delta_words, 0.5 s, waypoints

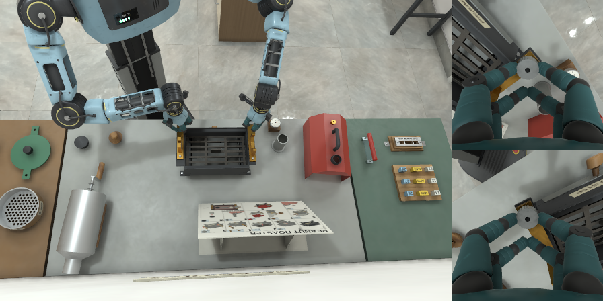R -106 1065 494, 0 100 1, 92 0 -40, 21, tips 18 -19 130, 19 19 131, -19 5 127, -19 -6 127. L 193 1066 513, 0 100 -1, 63 1 78, 21, tips 19 19 131, 19 -19 130, -19 -6 127, -19 6 126. Base. Camera 2026, 7 93 35, 100 -8 0

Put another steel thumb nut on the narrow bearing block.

R left 13 down 1 away 18 cw 66 close 15t500515495i500476489m500491495r500509496 L left 19 down 1 near 7 cw 66 close 15t500484494i502524489m500509496r500491495 B500500500
